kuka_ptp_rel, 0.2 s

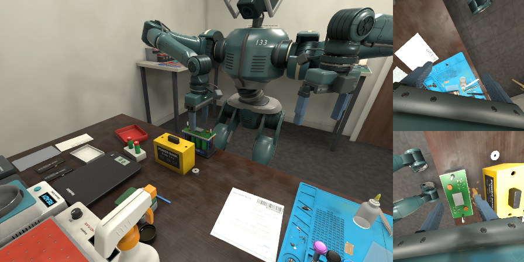R joints 106 19 -110 101 -78 74 -12, 421 -35 119, 0 0 -100, 100 -1 0, 68. L joints 127 67 -115 111 -74 94 -89, 401 323 231, 0 -1 -100, -76 65 -1, 110. Torso joints 309. Base. Camera 950 316 436, -72 -49 -48, -57 82 0

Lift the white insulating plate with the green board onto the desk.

R: PTP_REL {A1 -1.65, A2 -0.44, A3 -1.09, A4 -0.09, A5 -1.79, A6 -1.48, A7 0.63}
